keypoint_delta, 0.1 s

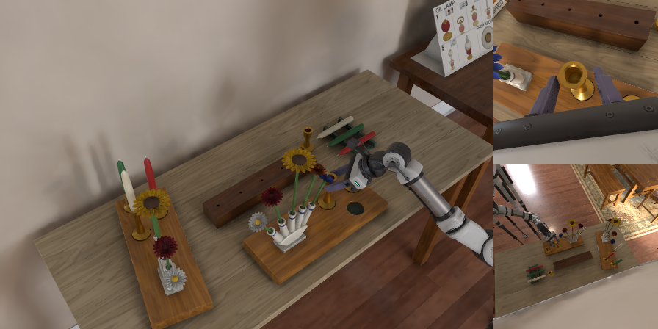R 247 1060 958, -67 70 25, 36 0 93, 54. Base. Camera 1202, -1 72 70, 100 1 0

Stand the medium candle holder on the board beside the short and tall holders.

R523462495501502500501502500 B500500500
